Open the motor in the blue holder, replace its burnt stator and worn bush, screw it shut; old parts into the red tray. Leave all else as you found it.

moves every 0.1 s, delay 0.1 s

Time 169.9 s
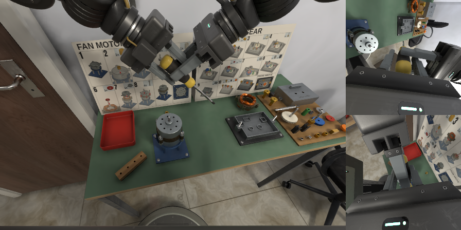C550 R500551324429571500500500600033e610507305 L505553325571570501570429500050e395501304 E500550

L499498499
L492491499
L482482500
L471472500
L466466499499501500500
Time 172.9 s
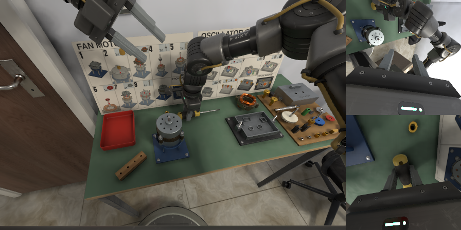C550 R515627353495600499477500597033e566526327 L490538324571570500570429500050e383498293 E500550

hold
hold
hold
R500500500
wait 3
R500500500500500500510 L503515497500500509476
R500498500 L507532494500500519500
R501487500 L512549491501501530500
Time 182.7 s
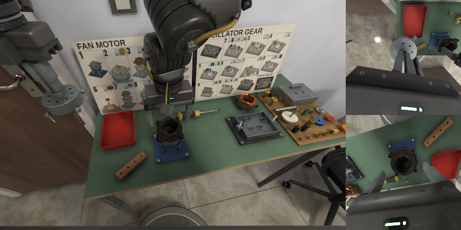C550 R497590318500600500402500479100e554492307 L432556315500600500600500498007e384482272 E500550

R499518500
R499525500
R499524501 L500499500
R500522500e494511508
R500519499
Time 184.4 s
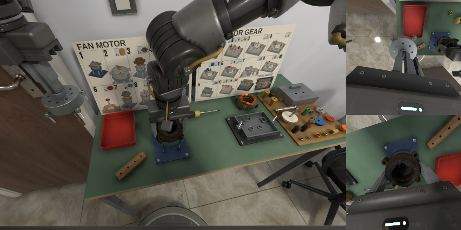C550 R497603318500600500402500480084e550500313 L432556315500600500600500498007e384482272 E500550

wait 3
R500489499
R500478500500499500500
R499470505501494500500
R497471511501487500500
R493479523500473500500
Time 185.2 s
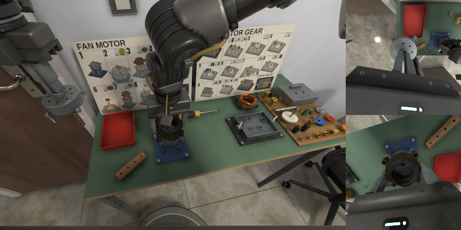C550 R496596319500600500403500475084e552495309 L432556315500600500600500498007e384482272 E500550

R488489534500461500500e484496493
R486496541500454500500e476501494
R486498543500452500500e473503495
R486498543501450500500e475509500
R487498541501452501500e477515505
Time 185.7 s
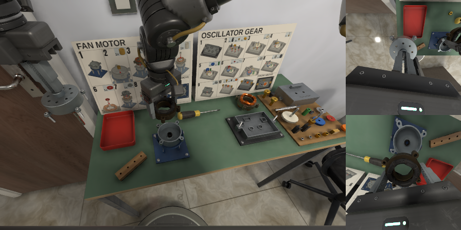C550 R491592336500600499439499421084e542495307 L432556315500600500600500498007e384481272 E500550

R489498535501459501500e482518508
R492498527500469500500e486516507
R495498515501481500500
hold
hold
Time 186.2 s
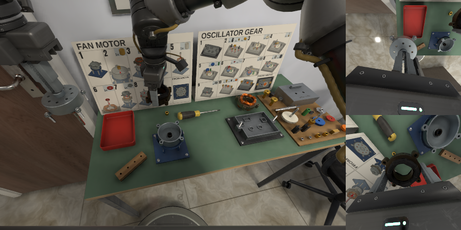C550 R486593349500600500488500401084e536501309 L432556315500600500600500498007e384482272 E500550

hold
hold
hold
B500500501
B500500510
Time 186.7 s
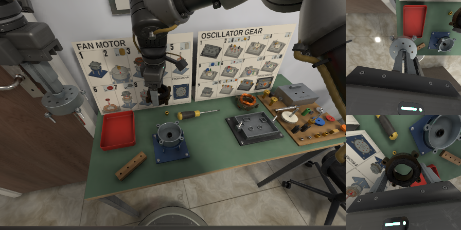C550 R486592349500600500488500401084e536501310 L432556315500600500600500498007e384482272 E500550

B500500525
R499497499 L499498498 B500500544
B500500558
R497497498 B500500567
B500500568
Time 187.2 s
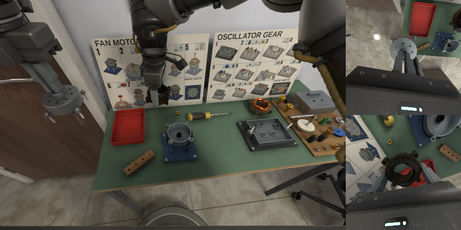C550 R486592349500600500488500401084e533501310 L432556314500600500600500498007e382482268 E500550

R500498499 L500498498 B500500564
B500500554
L502498499 B501500540
B501500521
R503497500 L503498501
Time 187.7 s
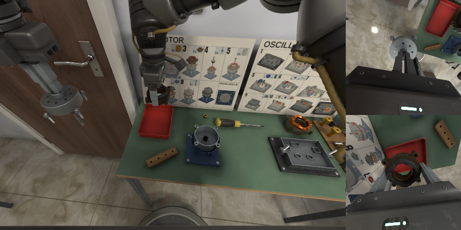C550 R486593349500600500488500401084e536502310 L432556314501600501600499498007e384482271 E500550

hold
R503497499
hold
hold
hold
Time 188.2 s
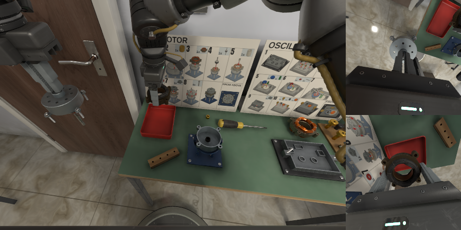C550 R486592349500600500488500401084e536501310 L432556315500600500600500498007e384482272 E500550

hold
R501499499
R501508499
R500520499e502516511
R501533499e503526517
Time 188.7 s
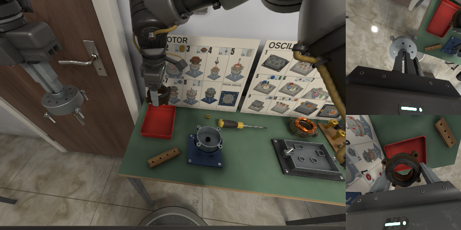C550 R486595349500600500488500401084e536504311 L432556315500600500600500498007e384482272 E500550

R501540499e502530518
R502537499e502527515
R501528499e502524513
R501513499e502515508
R500503499e501506503
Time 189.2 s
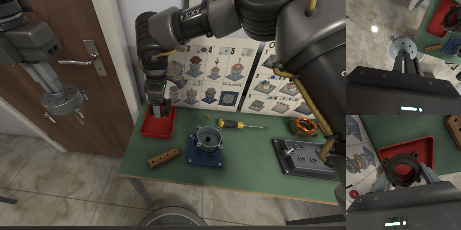C550 R487611349500600500488500401084e537516318 L432556315500600500600500498007e384482272 E500550

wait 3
R500498499
hold
R500498498
hold
hold
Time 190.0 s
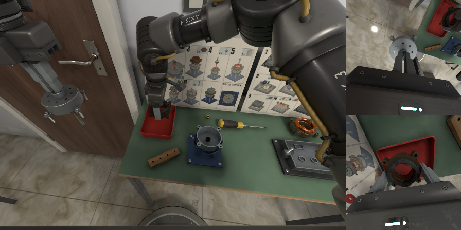C550 R487612349500600500488500401084e537516318 L432556315500600500600500498007e384482272 E500550

hold
R500508500
R500519500
R501526499
R501522499
R501516499e501515506
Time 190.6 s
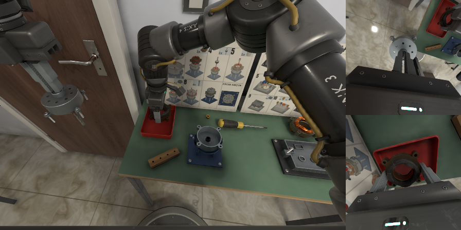C550 R487619349500600500488500401084e537522320 L432556314500600500600500498007e384482272 E500550

R500510499e502515506
R500505499e502510504
R500502499500500500510e501503501
hold
hold
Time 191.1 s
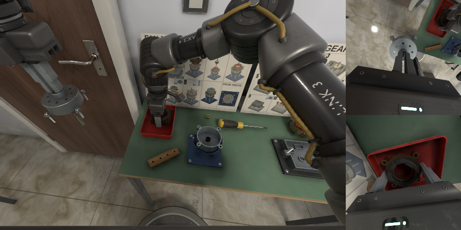C550 R487624349500600500488500401084e537526322 L432556315500600500600500498007e384482272 E500550

hold
hold
hold
hold
R500486500
R502473499
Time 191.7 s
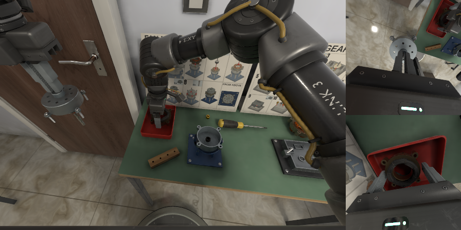C550 R487623349500600500488500401094e537525322 L432556315500600500600500498007e384482272 E500550

R510464492
R521466482500500500460
R534472472500500500460
R541478466499500500460
R544482463499500500460
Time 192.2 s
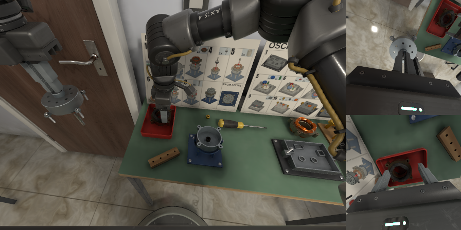C550 R497608340500600501488501401061e551513320 L432556315501600500600499498007e384482272 E500550

R545483463499500500463
R545483462e548479490
R546483462e547479487
R545483462
R544485463
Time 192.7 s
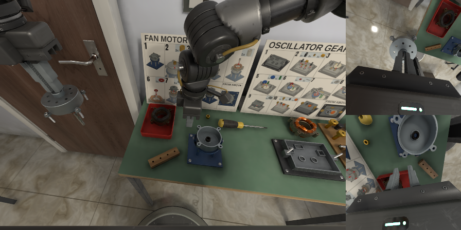C550 R518600323499600501488501401024e574503316 L432556315501600500600499498007e384482272 E500550

R538494468
R529506476
R516518486
R507525494
R501525498
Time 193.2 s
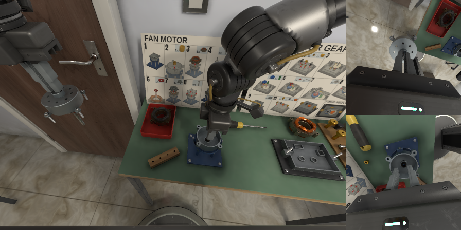C550 R529604313500600500488500401024e584504315 L432556315500600500600500498007e384482272 E500550

R500520500
R500511500
R501504500
hold
hold
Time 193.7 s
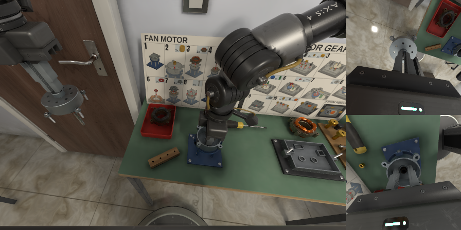C550 R530609313500600500488500401024e583509318 L432556315500600500600500498007e384482272 E500550

hold
R500500499500500500476
hold
hold
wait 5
R500487500e502487493
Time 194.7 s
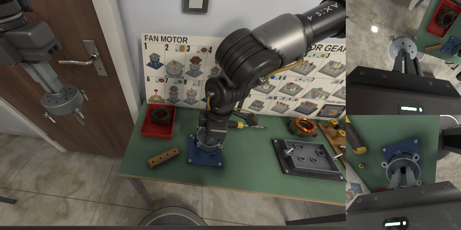C550 R530609313500600500488500401015e583509318 L432556315500600500600500498007e384482272 E500550

R499475500500499500500
R495468502500495500500
R487473504500488500500
R472487511500473500500
R457503518500460500500e458502508
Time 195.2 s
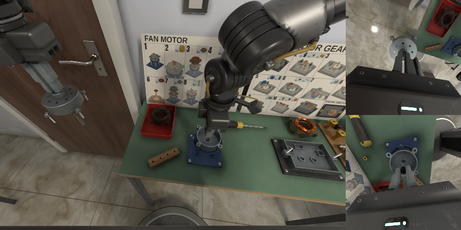C550 R525598315500600500503500400015e580501314 L432556315500600500600500498007e383482272 E500550

R447514522500450500500e446509512
R444517523500448500500e443511510
R444516522500447501500e443512507
R445516521501447501500
R445516522501447501500
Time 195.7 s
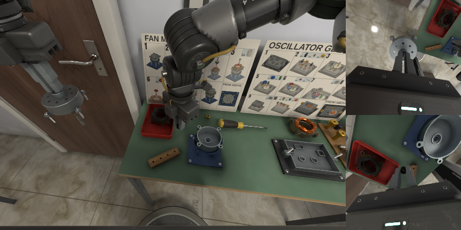C550 R500605325500600499576499435015e554506317 L432556315500600500600500498007e384482272 E500550

R447517521501449501500
R458519517501460501500
R472521511501473501500
R488515505501487500500
hold
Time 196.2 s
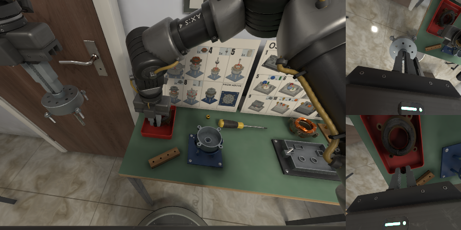C550 R482614332500600500599500487015e535512316 L432556315501600500600499498007e384482272 E500550

hold
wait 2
R500500500
hold
R500506500
R500517500
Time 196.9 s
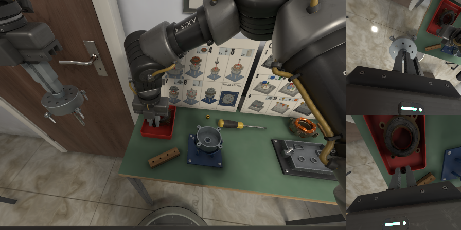C550 R482614332500600500599500488015e535513316 L432556315500600500600500498007e384482272 E500550

R500525500
R501525500
R501520500
R500515499500500501500
R500510499
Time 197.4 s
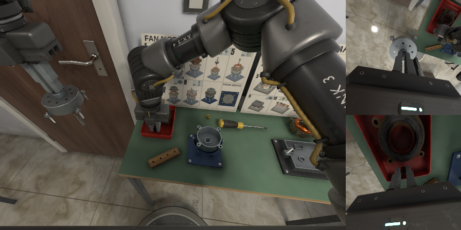C550 R482624332500600500599500488015e533520319 L432556315500600500600500498007e384482272 E500550

hold
R501501500500500500510
R501500500500500500509
hold
hold
hold
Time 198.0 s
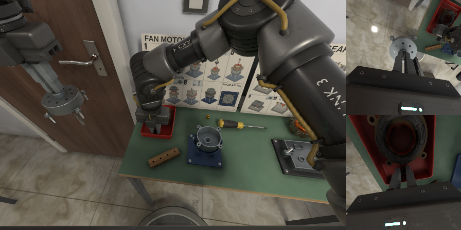C550 R482626332500600500599500488015e533521319 L432556315500600500600500498007e384482272 E500550

hold
hold
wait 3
R500486500
R502473500500501500500
R514467505500504500500
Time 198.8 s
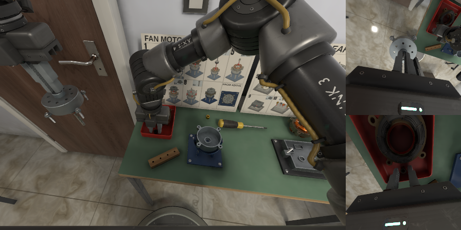C550 R482622332500600500599500488024e534518318 L432556315501600500600499498007e384482272 E500550

R528473509500507500504
R544483515500511500500
R553492518500513500500
R558496520500515500500
R557497519499515500500
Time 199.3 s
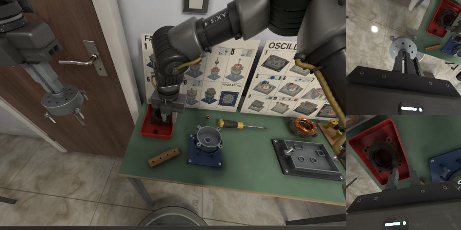C550 R501614339500600500596501471028e553512320 L432556315500600500600500498007e384482272 E500550

R557497519499515500500
R557498519500515500500e545496499
R557497519500515499500
R556498519500515499500
R550501517500513500500
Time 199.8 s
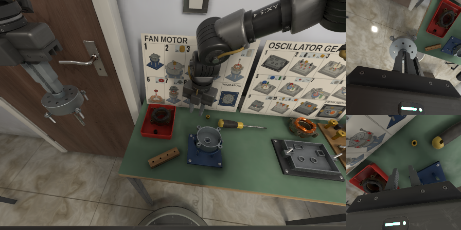C550 R528613348500600500586500448028e574510320 L432556315500600500600500498007e384482272 E500550

R541505513500511500500
R525513508
R511518503
R501514500
R499506500
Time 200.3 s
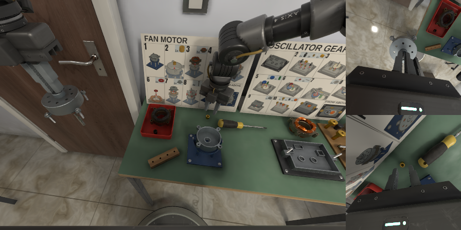C550 R539618352500600499580500440028e582515321 L432556315500600500600500498007e384482272 E500550

hold
hold
hold
hold
hold
R499509499
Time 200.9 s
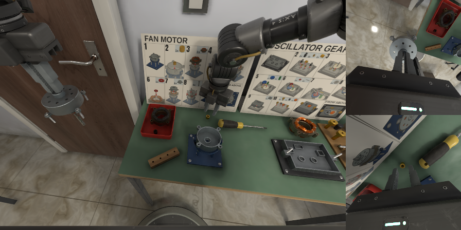C550 R539619352500600500580500440028e582515321 L432556315500600500600500498007e384482272 E500550

R498519499
R499524499500501500500e500520508
R500519500e504521507
R501511499e505515504
hold
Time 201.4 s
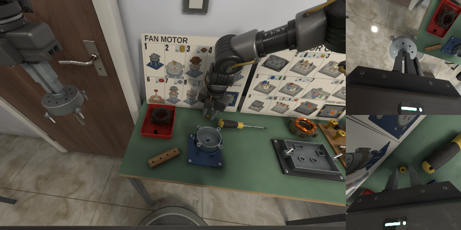C550 R539627352500600499580500440028e583522323 L432556315501600500600500498007e384482272 E500550

R500500499
hold
R499500500500500500472
R500500500
hold
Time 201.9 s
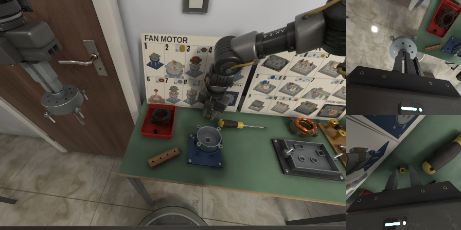C550 R539627352500600500580500440020e582522324 L432556315500600500600500498007e384482272 E500550

hold
hold
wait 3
R500485499
R500470498
R497455490
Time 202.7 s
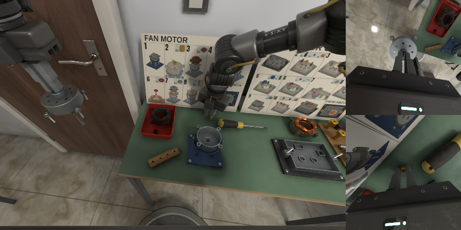C550 R539622351500600500580500440015e583519322 L432556315500600500600500498007e384482272 E500550

R495451478
R492452466
R491458458
R490465452
R489470449
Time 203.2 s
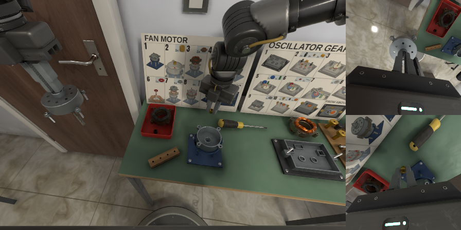C550 R535601336500600500580500440015e587504314 L432556315500600500600500498007e384482272 E500550

R488478447e499476484
R487486447
R489497455
R492506467
R496515482
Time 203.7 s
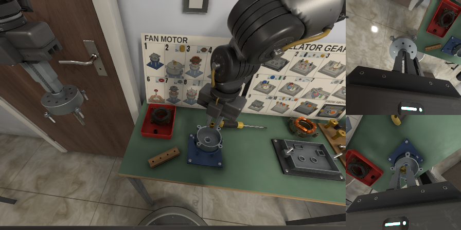C550 R530596315500600500580500440015e585497310 L432556315501600500600500498007e384482272 E500550

R499518493
R500517498
R500514499
R500512499
R500511500
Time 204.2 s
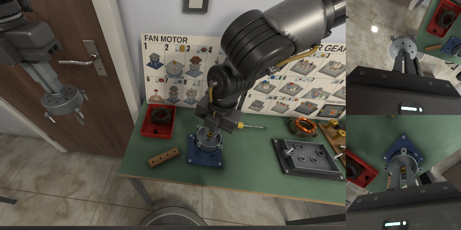C550 R529603313500600499580500440015e583502313 L432556315500600500600500498007e384482272 E500550

hold
hold
hold
R500500499
hold
hold
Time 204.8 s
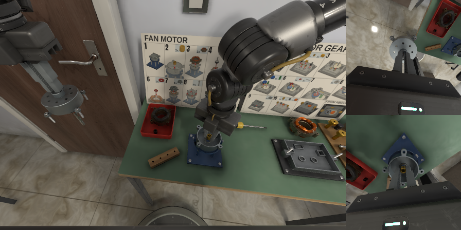C550 R529605313500600500580500440015e583503314 L432556315500600500600500498007e384482272 E500550

hold
R500503500
R500506499
R500507499
R500506500
R500505500
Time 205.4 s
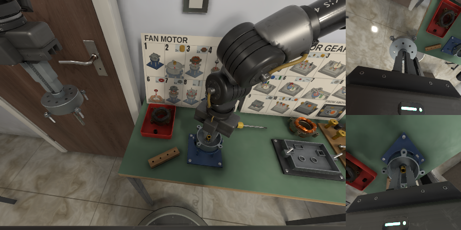C550 R529607313500600500580500440015e582505316 L432556315500600500600500498007e384482272 E500550

R500505500
R500504499
R501505500
hold
hold
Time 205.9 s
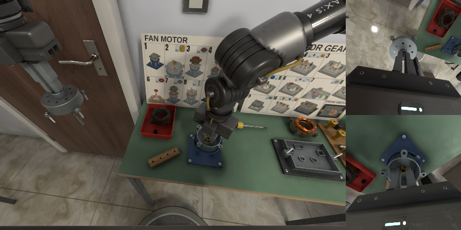C550 R529609313500600500580500440015e582506316 L432556315500600500600500498007e384482272 E500550

hold
hold
R500500500
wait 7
R500500500500500500510
R500500500500500500509
